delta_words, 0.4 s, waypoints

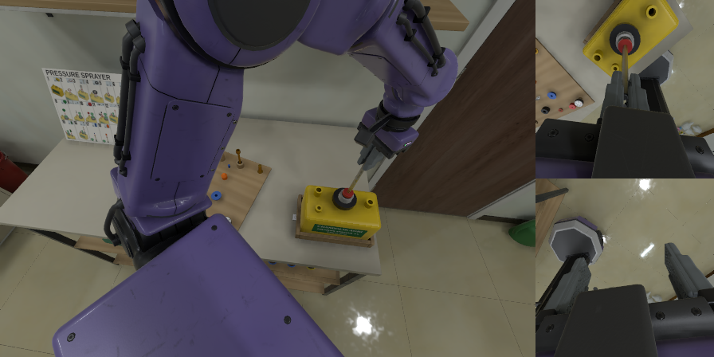R 652 281 -250, 0 100 0, 67 0 -74, 94. L 233 401 318, -1 100 0, 45 0 -89, 9. Base. Head 48 56. Camera 746, 0 83 56, 100 0 0

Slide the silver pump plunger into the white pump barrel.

R right 0 L down 10 away 1 tipaway 0 close 9 B500500500
